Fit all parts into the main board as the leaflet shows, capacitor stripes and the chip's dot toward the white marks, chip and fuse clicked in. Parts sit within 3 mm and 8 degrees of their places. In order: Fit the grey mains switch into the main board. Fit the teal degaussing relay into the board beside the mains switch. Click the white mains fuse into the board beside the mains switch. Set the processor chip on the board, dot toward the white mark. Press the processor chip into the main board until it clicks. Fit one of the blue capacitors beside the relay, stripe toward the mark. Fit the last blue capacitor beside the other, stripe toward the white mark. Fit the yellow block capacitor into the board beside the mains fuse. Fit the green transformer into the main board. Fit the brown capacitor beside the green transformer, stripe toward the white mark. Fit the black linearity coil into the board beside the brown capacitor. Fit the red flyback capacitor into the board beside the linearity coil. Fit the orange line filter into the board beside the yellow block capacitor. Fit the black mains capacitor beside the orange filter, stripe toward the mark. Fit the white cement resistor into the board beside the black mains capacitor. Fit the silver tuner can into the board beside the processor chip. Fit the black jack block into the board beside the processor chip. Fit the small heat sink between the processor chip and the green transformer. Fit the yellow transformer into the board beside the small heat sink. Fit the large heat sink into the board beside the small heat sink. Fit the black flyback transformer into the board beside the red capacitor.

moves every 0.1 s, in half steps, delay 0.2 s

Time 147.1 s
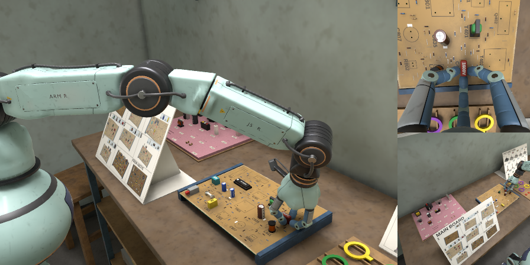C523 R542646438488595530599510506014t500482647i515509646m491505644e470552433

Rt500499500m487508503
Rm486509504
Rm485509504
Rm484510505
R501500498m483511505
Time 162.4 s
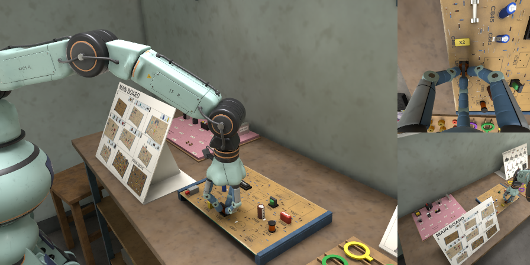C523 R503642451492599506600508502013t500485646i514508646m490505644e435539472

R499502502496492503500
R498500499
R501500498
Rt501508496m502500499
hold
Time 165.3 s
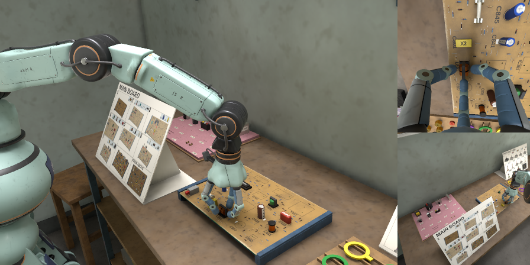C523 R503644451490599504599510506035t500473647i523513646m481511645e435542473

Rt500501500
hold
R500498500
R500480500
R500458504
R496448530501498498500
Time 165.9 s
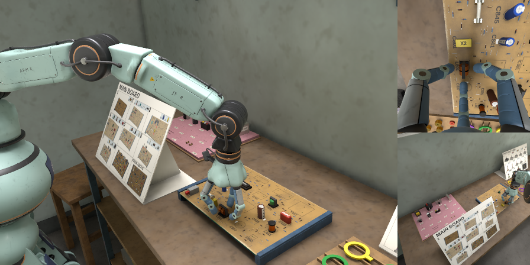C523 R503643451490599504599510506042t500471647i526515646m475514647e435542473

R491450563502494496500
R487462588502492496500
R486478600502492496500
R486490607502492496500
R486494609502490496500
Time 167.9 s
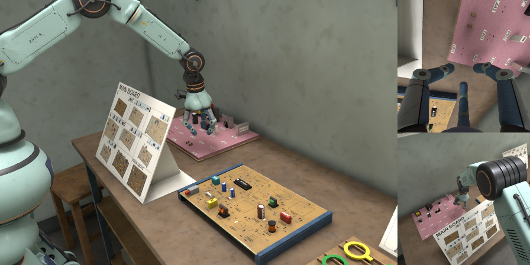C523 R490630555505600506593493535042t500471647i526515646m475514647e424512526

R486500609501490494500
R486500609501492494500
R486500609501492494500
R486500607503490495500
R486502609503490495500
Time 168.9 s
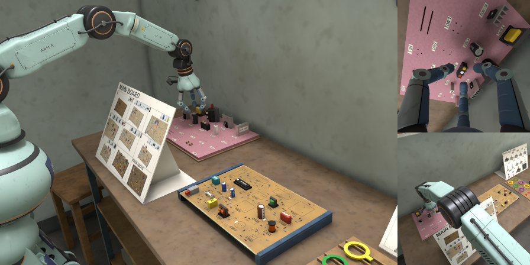C523 R483631614513599508585485550042t500471647i526515646m475514647e415531555

R498528521
R500520504
hold
R500502500
hold
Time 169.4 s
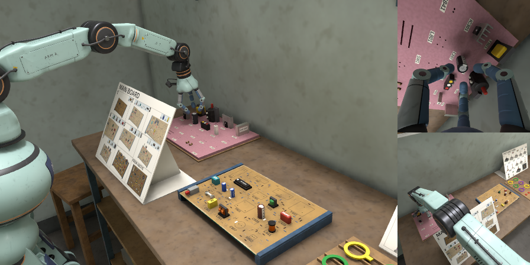C523 R481636624515599509583483552042t500471647i526515646m475514647e413543561

hold
hold
R500518500497498501500t500510500i493496501m508496500
R499534502t500512500i491495501m511494500
R501536503t500512500i490494500
R502526501t500505500i495497500m505497500
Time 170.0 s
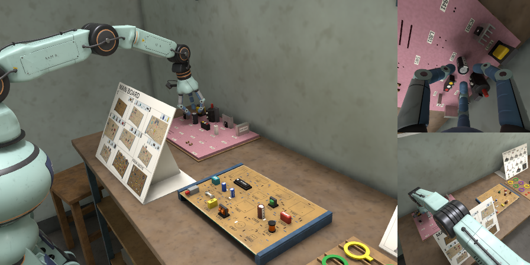C523 R481639624514599508583484553035t500476647i523513647m478512647e414545562

R500516500t500501499i498499499
R500506500t500504498i494497497m506497497
Rt500507496i489494494m511494494
Rt500510496i487492493m514492492
hold
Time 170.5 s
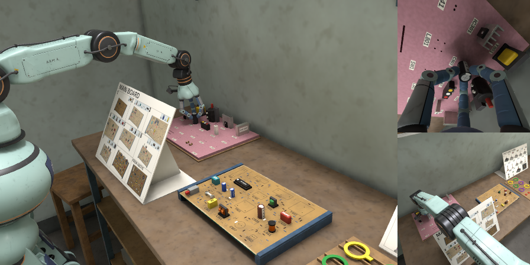C523 R481643624514599508583484553021t500483646i518510647m484509647e414550562

hold
hold
Ri487493494
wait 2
R501480498
R502458492
R511442465
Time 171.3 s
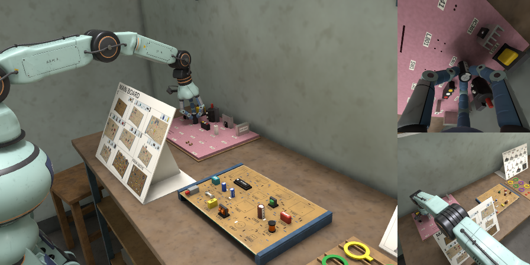C523 R481643624514599508583484553020t500483646i517510646m485508646e414550562

R520442434
R524454411
R527470402
R530482396
R529490394
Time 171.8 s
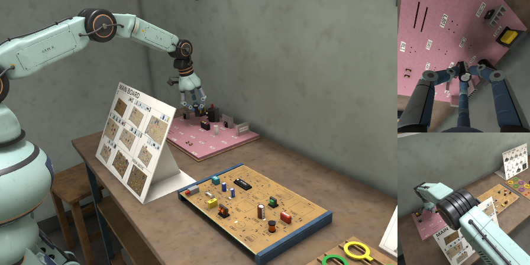C523 R485630611514599509583483553020t500483646i517510646m485508646e416531555

R529496394
R529498394
R527500393
R527498393500498500500
R526500394
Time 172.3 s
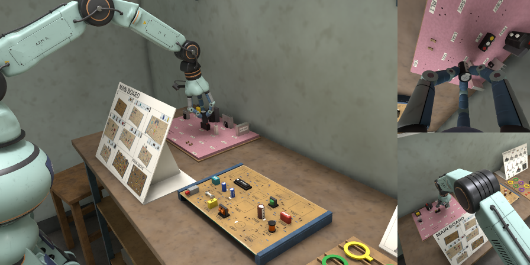C523 R493628583514599509583484553020t500483646i517510646m485508646e420518540

R527500393498500499500
R524500394
R522500393
R522500393
R523500391
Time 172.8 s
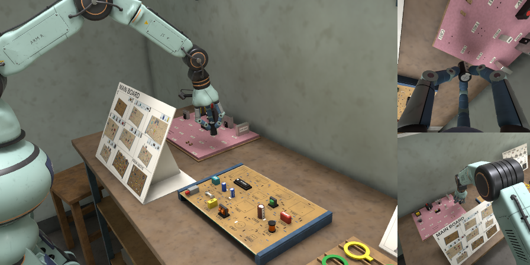C523 R500627553514599509583483554020t500483646i517510646m485508646e424513525

R522500393
R521500392
R518500393500498500500i488493494m513494493
R518500393
R516500392498500499500
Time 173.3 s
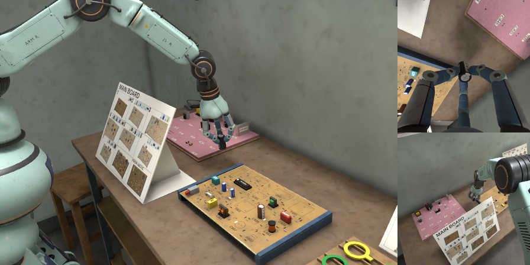C523 R506627524514599509583483554020t500483646i517510646m485508646e428512510

R514500391
R513500390
R512500392
R510498391
R507500392
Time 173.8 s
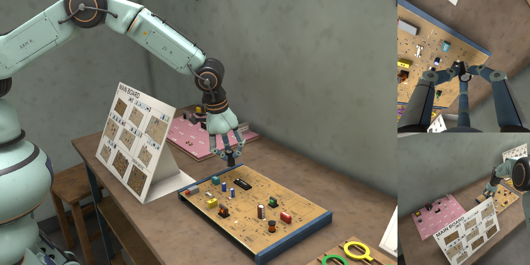C523 R510628494514599509582483555020t500483646i517510646m485508646e430515495

R505502391
R503504392
R499508390
R496512393
R494518405498498499500
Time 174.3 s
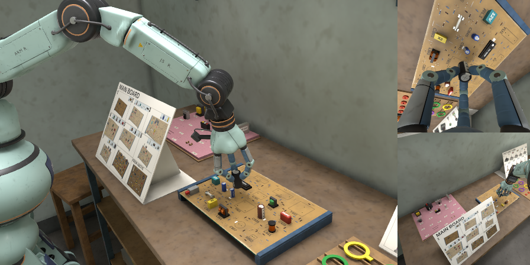C523 R512628464514599509582483555020t500483646i517510646m485508646e431521479

R493526425
R495530457500500500500
R499530484
R501518498
hold
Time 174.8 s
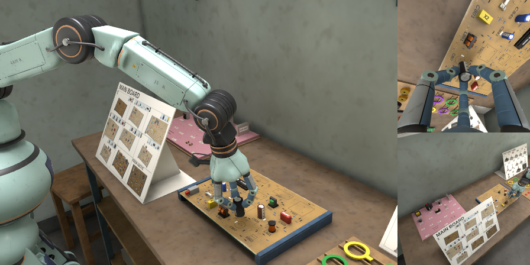C523 R511633442514599509582483555020t500483646i517510646m485508646e431531466

R500500500
hold
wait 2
R500502500499500502500
R502506501499500506500
R504510500500500509500
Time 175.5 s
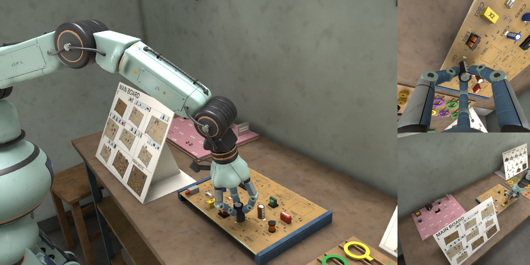C523 R511636442514599509582483555020t500483646i517510646m485508646e431532466

R503512499498500508500
R500510500
R499508502
R500506500
R501506498
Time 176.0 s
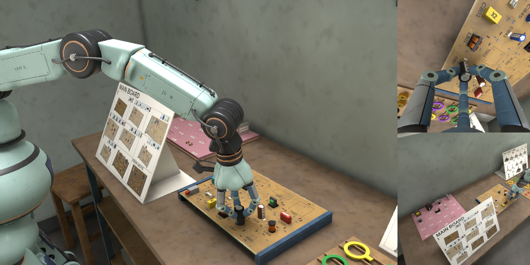C523 R511638442508599508582489555020t500483646i517510646m485508646e433538466

R501506498
R500506500
hold
hold
Rt500505498i494497498m506497498
Rt500499500i499500500m501500500
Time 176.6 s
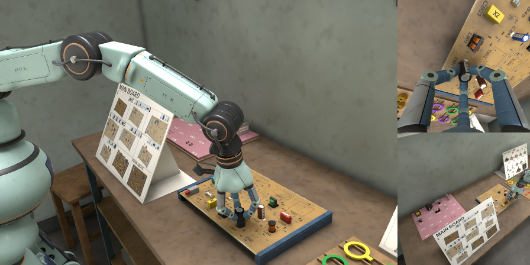C523 R511640441509599508582488555020t500483646i517510647m485509646e433539466

Rt500498500i502501500m498501500
Rt500496500i504502500m497502500
Rt500493500i505503500m495503500
Rm495503500
Ri501501500
Rt500499500
hold
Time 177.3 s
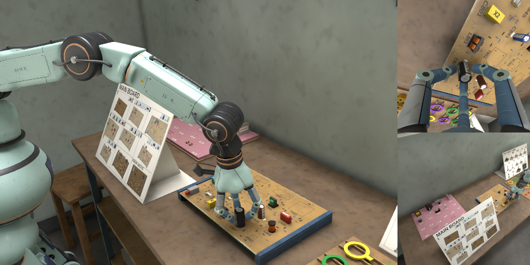C523 R511640442509599508582488555033t500476646i522513647m479512647e433540466

hold
R498488499
R498464499
R499456520501496498500
R496466556501488498500
R496480588500484496500
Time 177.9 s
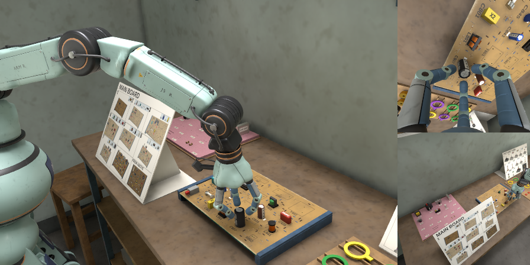C523 R511635442509599508582488556034t500475646i522513647m478513647e432537466

R496488601501480494500
R495494607501478494500
R495496609500480496500
R495498609498480495500
R495500609499478493500
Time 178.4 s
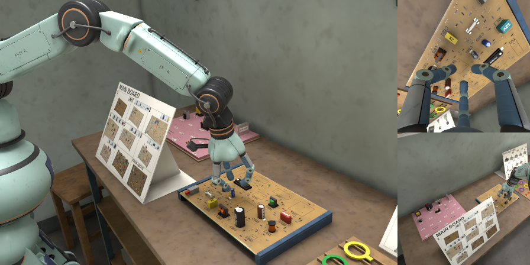C523 R510631467512599510571484569034t500475646i522513647m478513647e431522478

R495500609501478494500
R494500606501480494500
R494500606499480493500
R495500609499480493500
R495500607499480493500
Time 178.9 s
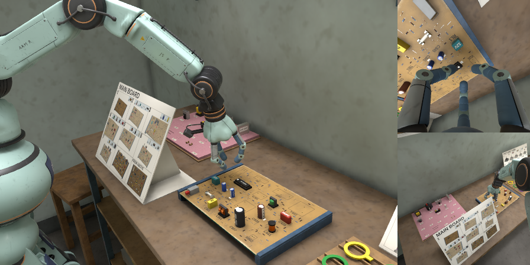C523 R508631497517598512555481581034t500475646i522513647m478513647e430515494

R495500609499478493500
R495498607499480493500
R495500607499480493500
R494500611499480493500
R495500609499480493500
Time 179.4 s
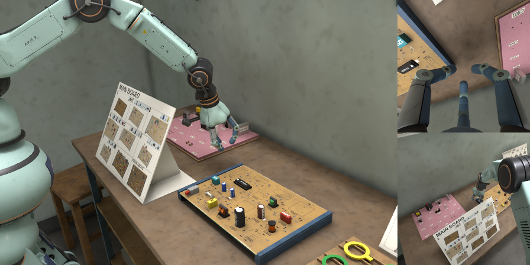C523 R507631526521597514537479591034t500475646i522513647m478513647e428513509

R495500609497478492500
R495500609497480492500
R495500607497480492500
R495502609497480492500
R495504609497480492500
